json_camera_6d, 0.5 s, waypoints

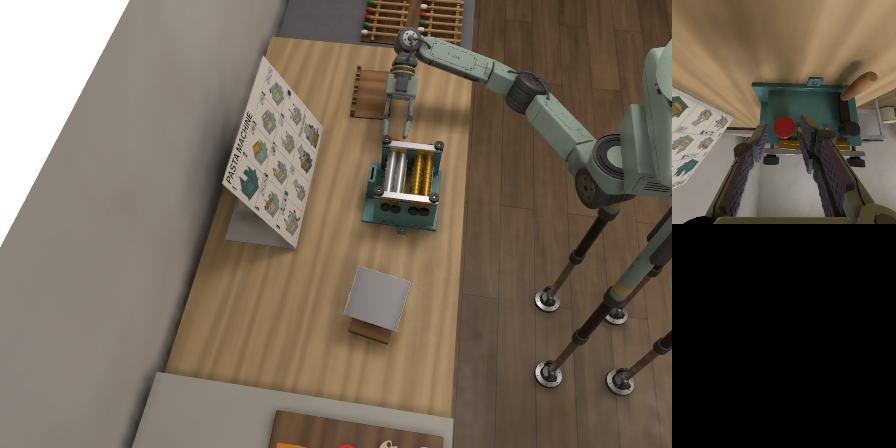R 166 -259 1679, -13 99 -1, 99 13 -8, 41. Base. Camera 1387, -2 -53 -85
{"arm": {"position": [0.166, -0.259, 1.679], "rotation": [0.075, 0.016, 0.997, 0.989, 0.126, -0.077], "gripper": 0.041}, "base": [0.000, 0.000, 0.000]}

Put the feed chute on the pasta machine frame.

{"arm": {"position": [0.166, -0.261, 1.594], "rotation": [-0.342, -0.207, 0.917, 0.935, 0.027, 0.355], "gripper": 0.018}, "base": [0.000, 0.000, 0.000]}
